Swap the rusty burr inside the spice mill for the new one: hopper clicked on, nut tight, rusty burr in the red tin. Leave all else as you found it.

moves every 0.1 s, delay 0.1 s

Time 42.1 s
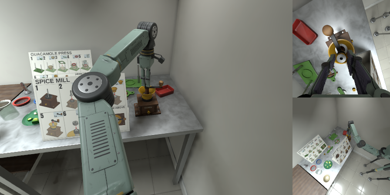C537 R502583401500600500460500408034e464550324 E493537

R500500500500558500500
R501500500500558500500
R501500500500553500500
R500500500500543500500
R499500500500529500500
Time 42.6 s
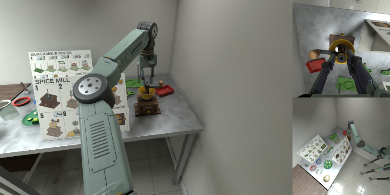C537 R502583401500600500401500485034e464552324 E493537

R500500500500514500500
hold
hold
R500500500500500500480
hold
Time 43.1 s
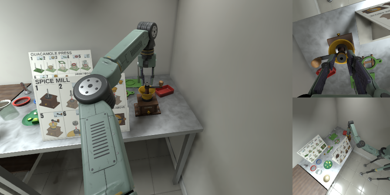C537 R502583401500600500401500512034e464552324 E493537

hold
hold
hold
hold
hold
